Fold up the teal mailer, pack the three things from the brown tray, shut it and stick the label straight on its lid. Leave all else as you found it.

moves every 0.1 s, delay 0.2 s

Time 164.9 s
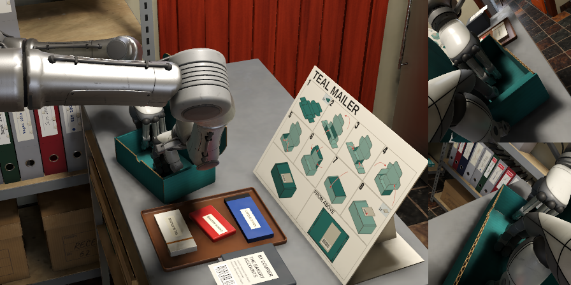C534 R471751581501600500448500586047t513519634i525583635m507582635r489583632e490643496 L454748614500600504445497583003t517458633i528439635m507439634r489439630e358688621

Rt500498501 L500500500500500500500t500501500i506500500m500499500
Rm500501500 Li502500500r500499500
Lt500501500i501499500m500499500
Ri499501500m499501500 Li501499500m500499500r500498500
Lt500502500i502498500m500497500r500497500
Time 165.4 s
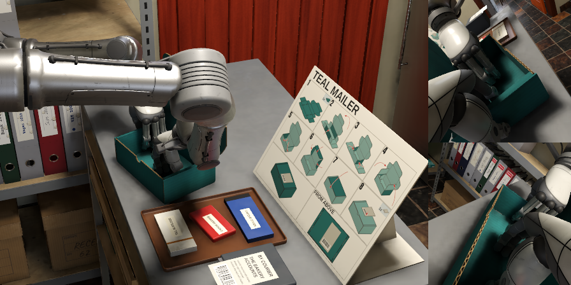C534 R471751581500600501448500586047t513519634i525583636m507582635r489583632e490643496 L454748614500600504445497583007t517460633i527437635m507437634r488438630e358688621

Lt499506500i500495500m500494500r500494500
Lt499508501i499494500m500493501r500495501
Rm500501500 Lt499505501i497496500m500496501r500496501
Rt500497500i500501500 L500499500i497499500m500499501
Rm501501500
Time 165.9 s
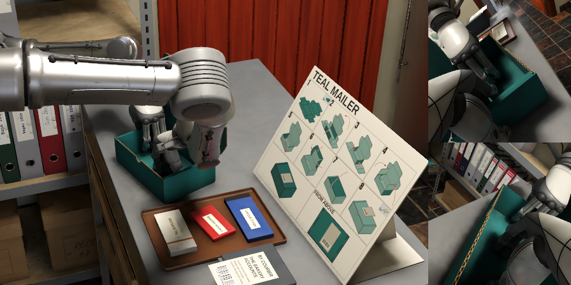C534 R470751581500600500448500585047t513519634i525583635m506583635r489583632e490643496 L454749614500600504445497583018t516465633i528432635m507432634r489433630e358688621

hold
Lr500499500
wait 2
Rm500501501
Ri500502501
L499499499
hold
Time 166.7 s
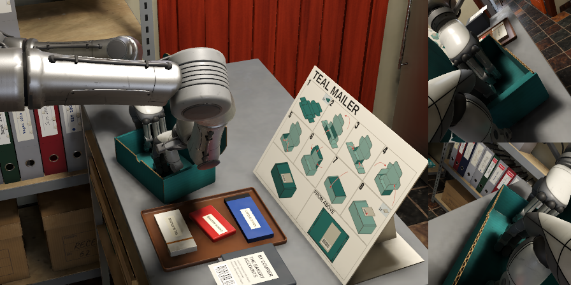C534 R470751581500600500448500585048t513519634i525583635m507583635r489583632e490643496 L454748614500600504445497583021t516468634i525431635m507430635r489430631e358688621

hold
hold
L498482499t499504500i500496500m500496500r500496500
L496464497t499508500i500493500m500493500r500492500
L495457497t498511500i500490500m500490500r500490500
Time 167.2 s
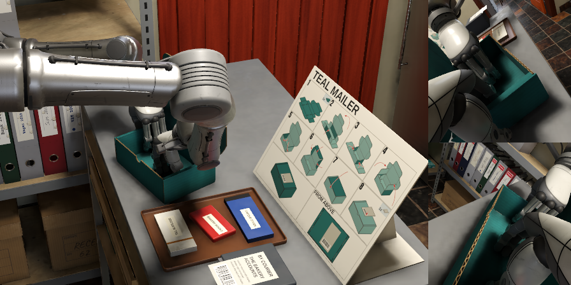C534 R470751581500600501448499585048t513519634i525582636m507583635r489583632e490644496 L454748613499600504445497583021t516468634i525431635m507430635r489430631e358688621

Rt499497501 L493461498499500500500i500492500m500492500r500492500
L486475502495497498500t499505500i500495500
Ri501503500 L479490507492495497500
Rt499496500 L481503508493496497500
L488511506496498498500
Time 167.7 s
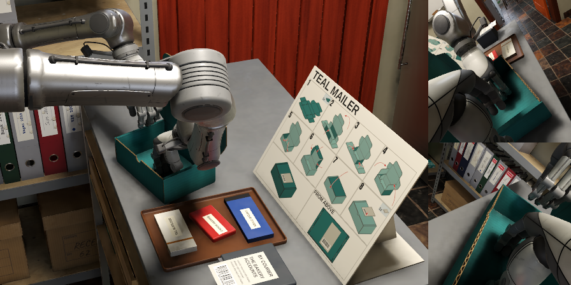C534 R471751581500600500448500585048t513519634i525583636m507583635r489583632e490643496 L449729613502600500442501582043t514479634i525420635m507419635r489419631e352685627

L495513502498499500500
L499511500
L500509499
Rm499501501 L499507500
L498509500
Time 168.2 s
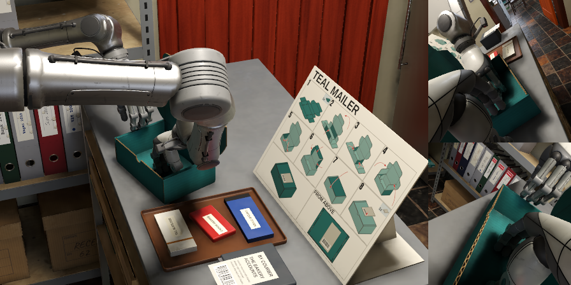C534 R470751581500600500448500586048t513519634i525583635m507583635r489583632e490643496 L445734615504600494440507580044t514479634i525419635m507420635r489419631e345688627

Ri500502501 L499512500m499499502
L499514501m499498502
L498515501i500499501
L498515501m500497503
Rm501501500 Li500498501m500496504
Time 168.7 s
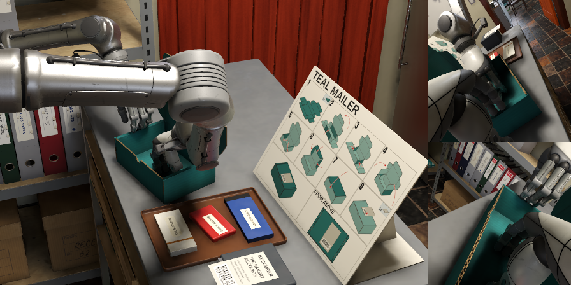C534 R470751580500600501448499586050t513517634i525584636m506583636r489583632e490644496 L445735615506600493441509580043t514479634i525420635m507421633r489419631e345689626

Rt500499500 Lm500496505
Ri501501500 Lm500495505
Rm501500500 Li500497501
Rt500500501 Lm499494506
L498511502501499503500
L496495506498494502500m499494506
Ri501500500 L493479510494487501500i501498501m499493506
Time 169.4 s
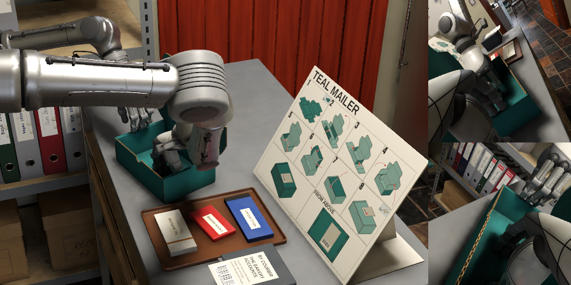C534 R470751580500600500448500586050t513517634i525584636m507584635r489583632e490644496 L445735615507599492440510580044t514479634i525419636m506420634r489419631e344689626

Rt500501500 L493474513488480498500i500501500m500498501
L491481514483474496500m501503497
Rm499500501 L493489516481473497500i500502499m501505496
Rt500502500 L496492518479473498500
L501495519477475501500
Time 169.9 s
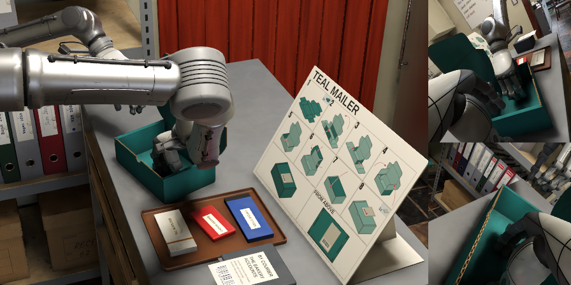C534 R470751580500600500449500586050t513517634i525584635m507583635r489583632e490643496 L442726621516596475419527551046t514480634i525418636m506416637r489419631e334692627

Ri500500501 L504498521475477504500
Rt500503500 L505500522474478505500
L506500521474479505500
Ri500499500 L506500520474479505500
Rt501504500 L506500520474479505500
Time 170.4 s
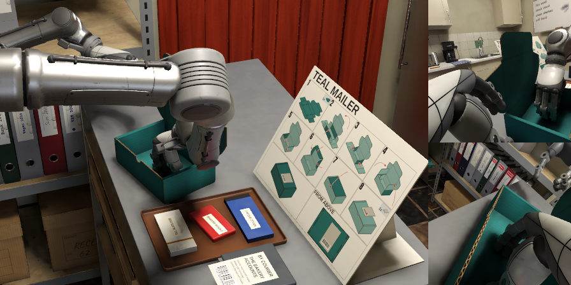C534 R470751580500600500448499586050t513517634i525583636m507583636r489583632e490644496 L444723632530575441405531490044t514480634i525419635m507419636r489419631e328699621

L507501521474479504500
L510501522475479504500
Rt501505499i499499499 L521501525478482505500
L533501526483486504500
Ri499499500 L541501515491492502500
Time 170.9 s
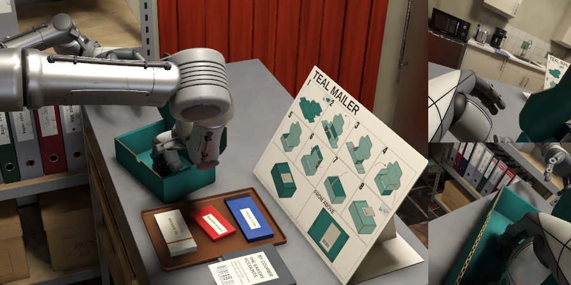C534 R470751580500600500448500586050t513517634i525583636m506583635r489583632e490644496 L449722643549548427415509449044t514480634i525419635m507419636r489419631e329701618

L543500499
Rt501506500 L535499484
Rt501506500 L523499476
Rt501507500 L511499483
Ri500499500
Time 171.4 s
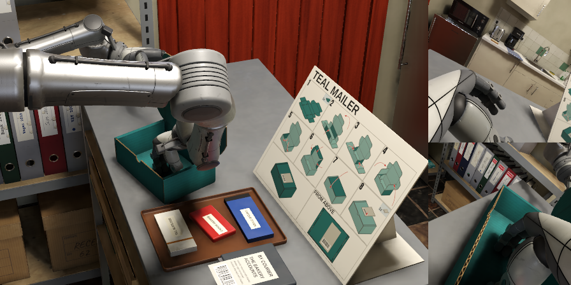C534 R470751580500600501448499585050t513517634i525583635m506583635r489583632e490644496 L469722644555540427420500440044t514479634i525419635m507419636r489419631e347697618

hold
L500500500
hold
Rt501507500
L497499496
Rt501507500 L493499490
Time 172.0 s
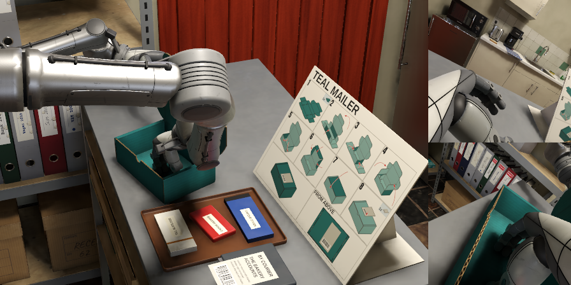C534 R470751580500600500448500585050t513518634i525583635m506583635r489583632e490644496 L471722641555541427420500440044t514479634i525419635m507419636r489419631e348698616

L486500485
L480500480
L479500478
Rt501508499i501498500 L483500480e479510494
L489500482t500502500
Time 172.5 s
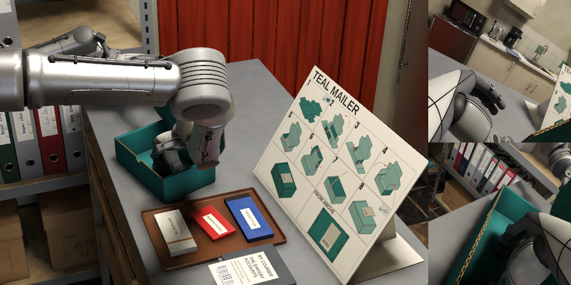C534 R470751580500600500448500585049t513518634i525583635m507583635r489583632e490643496 L464722634555541427420500440043t514478634i525419635m507419636r489419631e340703613

Rm499499500 L493500481t499505501
L497500480
L500499480t499507501
L501500484t499507500
Rt501506500 Lt499507500
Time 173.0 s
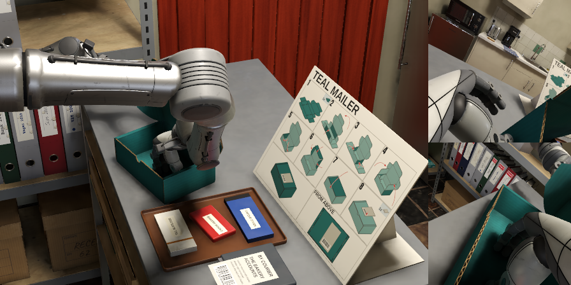C534 R470751580500600500448500586047t514520634i525583635m506583635r489583632e490643496 L459722624555541427420500440041t514476634i525419635m507419636r489419631e331708609

Rt501505500 Lt499506500
Ri499498501m500500501 L501500499
hold
Rm501500501 L503499496t500497500i500504500m500504500r500503500
Rt501504500i499499500m501501500 L506499491t501492500i500507500m500508500r500507500
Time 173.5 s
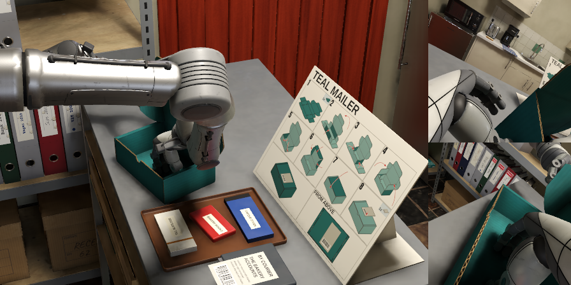C534 R470751580500600500448500586046t514520634i525583636m506582635r489583632e490643496 L460722622555541427420500440047t513482634i525419635m507419636r489419631e331709607

Rt501503500 L510499488t502489500i500510500m500511500r500510500
L513500488t502488500i500511500m500511500r500511500
Rt500502499 L515500489t502489500i499500500m500501500r500511500
L515500487t502489500i500496500r500505500
Rt500502500 L513500490t500494498i499505498m500504498r500501500
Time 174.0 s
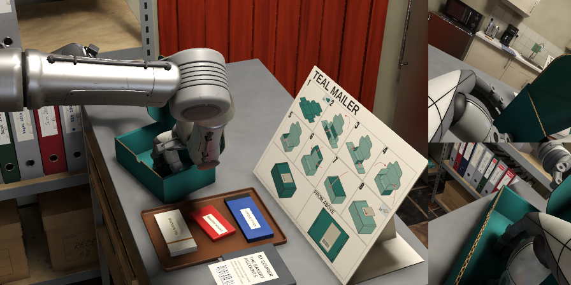C534 R470751581500600500448500585046t514520634i525582636m507582635r489583632e490644496 L465722617555541427420500440026t515472635i525430636m507429636r488431631e335710604

Ri501503500m500502501 L511500491t500495498
R499508498t500501501i501505501m500503501 L510500494t500495498i500510499m500506499
Ri501506501 L509500495t500494498i500504500m500503500r501500500
Rt500501500i501506500 L506500496t500494498
Ri501507500m501503501 Lt500494499r500501500
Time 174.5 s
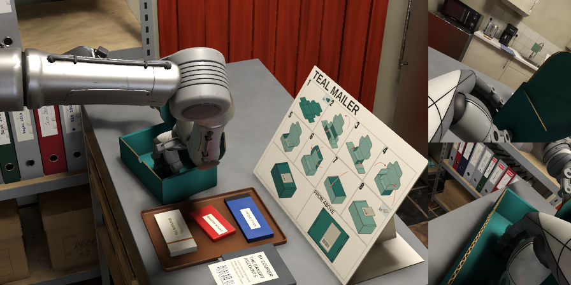C534 R470751580500600500449500586045t513520634i524579635m506582635r489583632e490643496 L470722615555541427420501440022t515470634i525433635m507431635r488431631e339710603

Rt500500499m501503501 L501500498t500494499i500502500
Rt500499500i501505501 Lt500494499i500503500m500502500
Rm500503501 Lt500492498i500505499m500503499r500502499
Lt500491498i499506498m500504499r500503499
Rt500499501i500505501 Lt500490498i499506498m500504499
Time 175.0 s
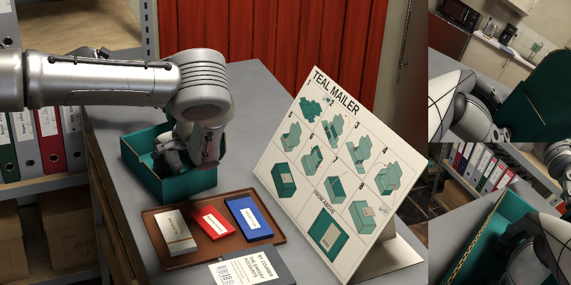C534 R471751580500600500449500586047t514520633i525583635m507582635r489583632e490644496 L471722614555541427420500440018t516467633i525434635m507432635r488430631e341710603

Rm500504501 Lt500490497i499506498m500504499
Lt500490497i499507498m500504499
Rt500498501 Lt500490497i499507498m499505499r500503500
Lt500490497i499508498r500503499
Rt499497501m500503502 Lt499489497i499508498m500505499r500503499
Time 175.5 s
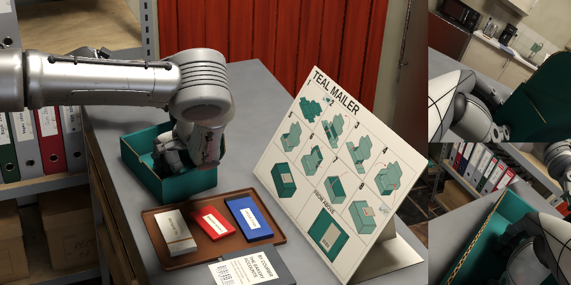C534 R471751580500600500448500586047t514520634i525583635m507584635r489583632e490643496 L471722614555541427420500440010t517462633i524437634m507435635r488432631e341710603

Lt499488496m500505498r500504499
Lt499487496i499508497m500506498
Rt499496500m500503501 Lt499487496i499509497m500506498
Lt499487496i499509497m500506498r500504499
Lt498487495i499509497m500507498
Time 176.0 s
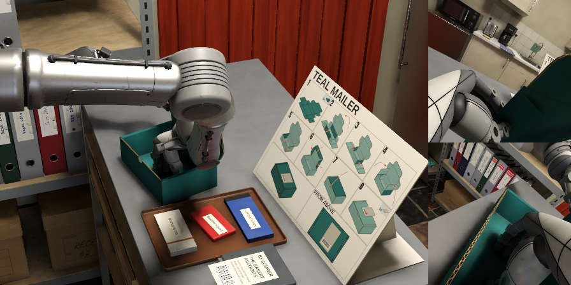C534 R470751580500600500448500586048t513520634i525584636m506583635r489583632e490643496 L471722614555541427420500440003t517458632i524440634m506437634r488434630e341710603

Rt500499500i500502500m500501501r500499500 Lt499488495m500506498
Rt500502500i500499500m500499500r500498500 L501500501500504500500t499495498i499503499m500502499r500501500
Rt501509499i500495500m500497500 L503500503500508500500t500500499i500499500m500499500r500499500
Rt501516497i499491499m500495499 L499499506500507500500t500501500
Rt501520496i499489498 L494499508i500499500m500498500r500498500
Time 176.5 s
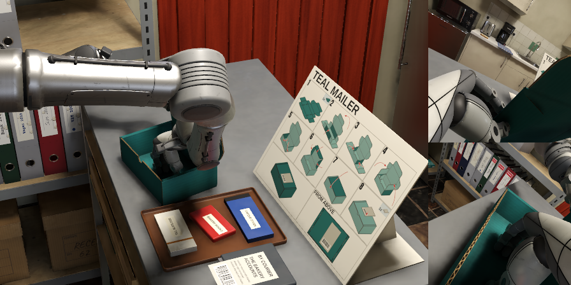C534 R470751580500600500448500586048t513519634i525583635m506583635r489582632e490644496 L471722614552541425418501443002t517459632i524441634m507439634r488436630e341709604

Rt501515497m500495499 L490499511t500499500i500500499m500499499r500498500
Rt498489502i500499501m500502501 L486499513t500500499i499500499m500498499r500497500
Rm500504501 L484499515t499505500i500494499m500494500r500493500
R501505495m500505501 L483499517t498512501i500488500m500490501r500490501
R500486495t498488502i501500501m500504501 L482500519t497515502i500485501m500488501r500488501
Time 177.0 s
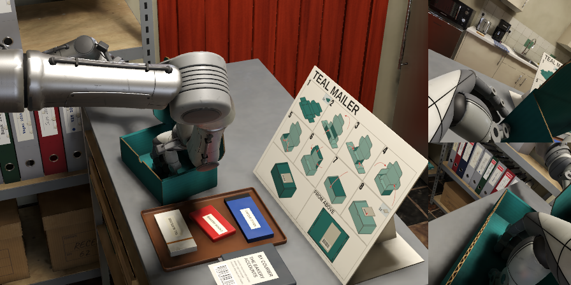C534 R470751581499600501448498586031t516532632i524581635m506578635r489582632e490645495 L467722620549541423415501447009t517461632i524437634m507435634r488432630e340706610

R499460493t498490501m500501500 L481500518t497515501i500486501m499488500r500487501
R502442487500501500500t499497500 L468499506t498511500m499491500
R506443475501503501500t500501500m500499500 L452498490501500500500t499506500i500495500r500496500
R515459463506511507500i499500499 L454498480509506499500m500498500
R526478454512521514500 L468498477520513497500r500501500
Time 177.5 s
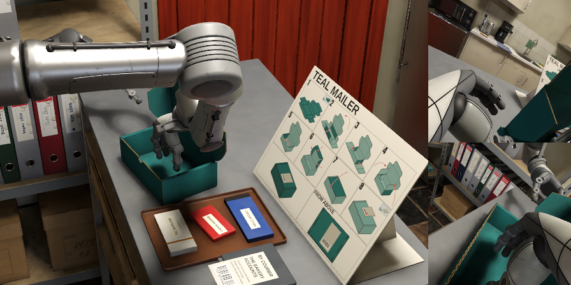C534 R471734576499600501449499586047t513518634i525581636m506582635r489582632e493630491 L454723627549541423415501447045t514480634i525419635m506418635r488415631e330705613

R534492453514526518500 L485499479526516496500
R537497457514527519500 L494500482528517495500
R535498468511527521500 L496500483528518495500
R530498480508526524500 L495499484528518495500
R527499489507526526500 L496499483528519496500
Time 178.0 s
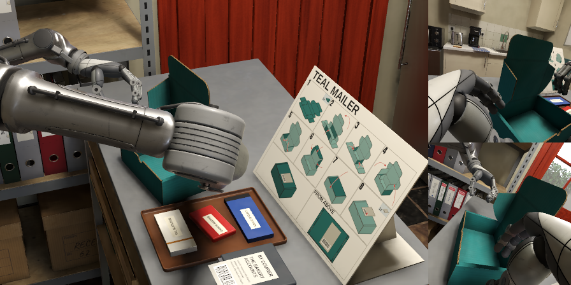C534 R486724555477594527492471595045t514520634i524581635m506581635r489582632e492640447 L440723617535568436406524474048t513481634i524417635m506417635r488416631e316705614

R527499493506525526500 L498500481528519498500
R527500496506524528500 L506500474527519500500
R526500498506523528500 L514500467526520504500
R526500499505523528500 L521499461524521509500
R527500500505523528500 L526499457523521511500
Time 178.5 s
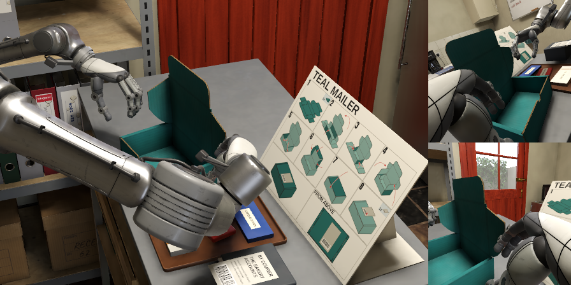C534 R500723551453571553550472582045t514520634i524581635m506581635r489582632e484655432 L441725607520593470407528524048t513481634i524417635m506417635r488416631e320700621

R531500508505521526500 L533508464518516509500
R537501517504519523500 L538519475511510506500
R533500530502512514500 L528534488505505503500
R523500541500505505500 L511546497
R504498542 L500546500500500499500
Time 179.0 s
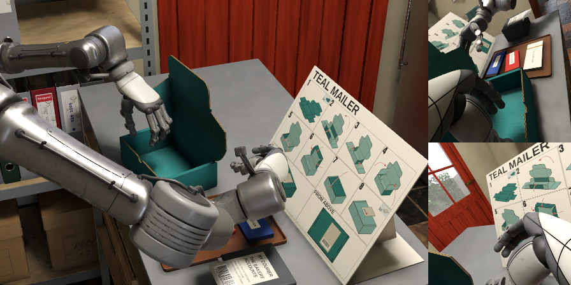C534 R518722557450541576583499555045t514520634i524581635m506581635r489582632e482665434 L457731590500600499417500556048t513481634i524417635m506417635r488416631e350692621

R486497534 L497536500
R484497519 L496527499
L498520499
R499500500 L499513499
hold
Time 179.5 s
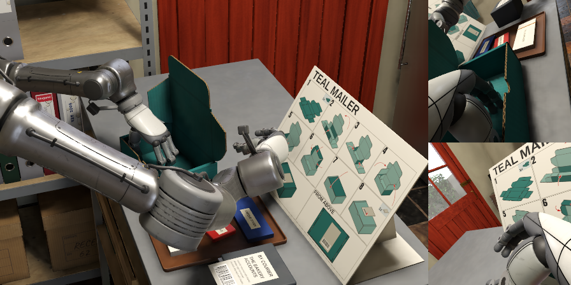C534 R518722574451541577585500553045t514520634i524581635m506581635r489582632e484670448 L459751589500600500417500556048t513482634i524418635m506417635r488416631e352697615

Li501498501m500499501
Li501497501
Lt501496500m500498501
Li501496501
hold
